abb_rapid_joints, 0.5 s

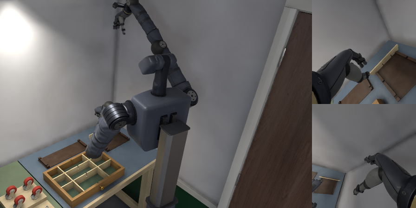R joints 134 -7 -92 9 -86 96 -164, 629 -85 815, 0 0 -100, 100 0 0, 96, tips 15 -12 123, 21 106 124, 4 106 125, -13 107 122, -28 104 102. L joints 23 9 -38 105 -5 -79 36, 557 49 226, 17 -1 -99, -98 6 -17, 23, tips 15 -28 124, 21 -67 125, 3 -65 125, -9 -33 67, -20 -33 62. Torso joints 925. Base. Camera -917 795 1301, 68 -55 -49, -57 -81 12
T_ROB_R: MoveAbsJ [133.9,-6.9,-92.3,9.1,-85.8,96.3,-163.9], vmax, fine, tool0;
T_ROB_R: g_MoveTo 96.0;
T_ROB_R: Set_thumb [15.0,-12.1,123.0];
T_ROB_R: Set_index [21.1,105.7,124.2];
T_ROB_R: Set_middle [4.0,106.3,125.3];
T_ROB_R: Set_ring [-12.5,106.7,121.6];
T_ROB_R: Set_little [-28.1,104.4,102.2];
T_ROB_L: MoveAbsJ [22.8,9.3,-37.6,105.0,-5.3,-78.9,36.3], vmax, fine, tool0;
T_ROB_L: g_MoveTo 23.1;
T_ROB_L: Set_thumb [15.1,-28.1,124.4];
T_ROB_L: Set_index [21.2,-67.4,125.5];
T_ROB_L: Set_middle [3.4,-64.9,125.1];
T_ROB_L: Set_ring [-8.8,-32.7,67.0];
T_ROB_L: Set_little [-19.6,-33.2,62.2];
Set_torso [925.1];
Set_base [0.0,0.0,0.0];

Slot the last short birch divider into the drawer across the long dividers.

T_ROB_R: MoveAbsJ [133.9,-7.7,-93.8,7.5,-84.4,96.2,-164.7], vmax, fine, tool0;
T_ROB_R: Set_thumb [14.9,-12.0,123.1];
T_ROB_L: MoveAbsJ [26.2,10.4,-42.0,99.2,-4.3,-75.5,41.0], vmax, fine, tool0;
T_ROB_L: g_MoveTo 23.0;
T_ROB_L: Set_thumb [14.9,-27.9,124.4];
T_ROB_L: Set_index [21.5,-67.1,125.7];
T_ROB_L: Set_middle [3.4,-64.8,125.1];
T_ROB_L: Set_ring [-8.9,-32.7,67.1];
T_ROB_L: Set_little [-19.1,-33.3,62.1];
